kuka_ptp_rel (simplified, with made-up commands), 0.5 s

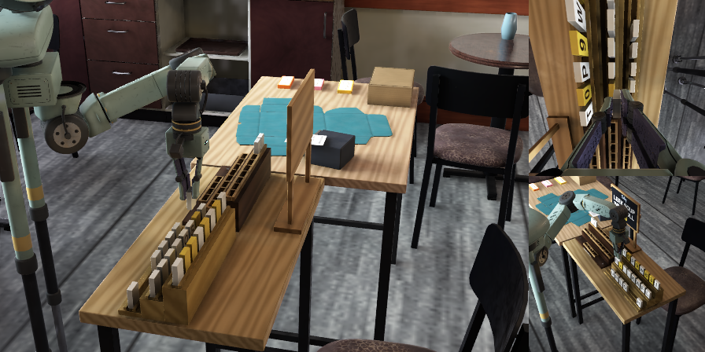R joints -12 109 73 110 67 98 12, 522 -316 153, 0 -1 -100, -91 41 0, 11. Torso joints 585. Base. Camera 438 -1716 852, 16 89 -43, 98 -18 0

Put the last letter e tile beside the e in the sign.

PTP_REL {A1 -15.58, A2 -2.38, A3 -3.68, A4 0.57, A5 0.55, A6 3.95, A7 14.08}
GRIP(8.7)
SET_torso({t1 -1.1})
